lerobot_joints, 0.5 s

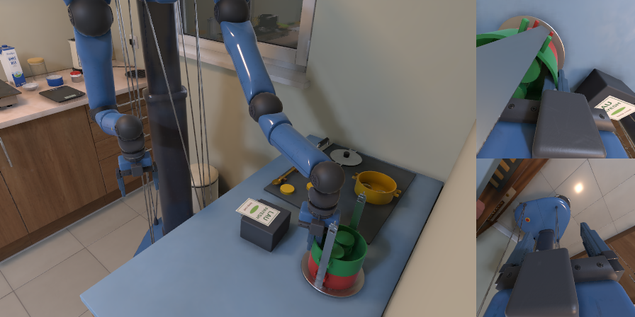R joints -14 -24 134 0 -109 14, 270 -170 79, 0 0 -100, 0 -100 0, 94. L joints 1 45 44 0 -89 -43, 679 232 81, 0 1 -100, -66 -75 -1, 7. Torso joints 733. Base. Camera 1140 -186 716, -78 32 -53, 37 93 3
{"right_j1.pos": -13.5, "right_j2.pos": -24.5, "right_j3.pos": 133.9, "right_j4.pos": 0.0, "right_j5.pos": -109.4, "right_j6.pos": 13.5, "right_grip.pos": 100, "left_j1.pos": 1.4, "left_j2.pos": 44.9, "left_j3.pos": 44.3, "left_j4.pos": -0.5, "left_j5.pos": -89.3, "left_j6.pos": -43.0, "left_grip.pos": 7, "t1.pos": 732.8, "forward.pos": 0.0, "left.pos": 0.0, "turn_left.pos": 0.0}

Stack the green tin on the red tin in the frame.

{"right_j1.pos": -13.5, "right_j2.pos": -24.5, "right_j3.pos": 134.0, "right_j4.pos": 0.0, "right_j5.pos": -109.4, "right_j6.pos": 13.5, "right_grip.pos": 100, "left_j1.pos": 1.3, "left_j2.pos": 44.6, "left_j3.pos": 44.9, "left_j4.pos": -0.6, "left_j5.pos": -89.4, "left_j6.pos": -43.1, "left_grip.pos": 23, "t1.pos": 732.7, "forward.pos": 0.0, "left.pos": 0.0, "turn_left.pos": 0.0}
